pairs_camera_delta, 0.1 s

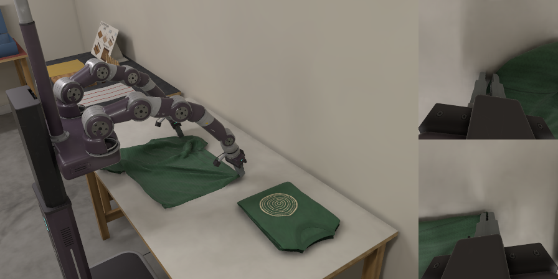R 147 154 1926, 33 73 60, 61 32 -73, 3. L -161 -30 2313, 33 75 58, 35 47 -81, 13. Base. Camera 1137, -6 -86 -50

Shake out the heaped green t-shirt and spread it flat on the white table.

R: position x=+3 y=+3 z=-4 rotation rx=-0.3 ry=+0.1 rz=-0.2 grip=-1 | L: position x=+0 y=+1 z=+1 rotation rx=+0.1 ry=+0.0 rz=+0.0 grip=+1 | base forward=+0 left=+0 turn_left=+0.0
